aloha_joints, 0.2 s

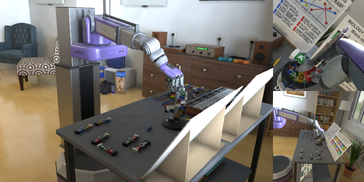R joints 18 83 111 25 -50 -33, 727 -141 185, 5 9 -99, 99 10 6, 11, tips 14 35 122, 23 63 122, 6 59 123, -7 28 65, -17 31 56. Torso joints 707. Base. Camera 1260 -1090 525, -60 74 -31, 77 63 3
[0.321, 1.454, 0.111, 0.441, -0.866, -0.580, 0.12, 0.014, 0.035, 0.122, 0.023, 0.063, 0.122, 0.006, 0.059, 0.123, -0.007, 0.028, 0.065, -0.017, 0.031, 0.056, 0.707, 0.000, 0.000, 0.000]

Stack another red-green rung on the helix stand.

[0.320, 1.455, 0.111, 0.440, -0.867, -0.579, 0.13, 0.014, 0.034, 0.121, 0.024, 0.063, 0.122, 0.006, 0.058, 0.123, -0.008, 0.028, 0.064, -0.016, 0.031, 0.057, 0.706, 0.000, 0.000, 0.000]
